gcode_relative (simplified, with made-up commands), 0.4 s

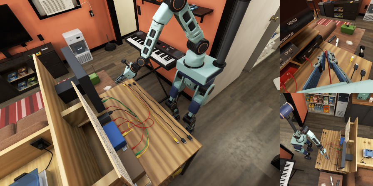R 555 -264 203, 54 -54 -65, -71 -71 0, 10. Base. Camera 800 487 889, -32 -58 -74, -80 59 -11

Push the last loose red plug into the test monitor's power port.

G91 G1 X24.4 Y35.0 Z38.0 A0.1 B-0.2 C15.8 S0.0
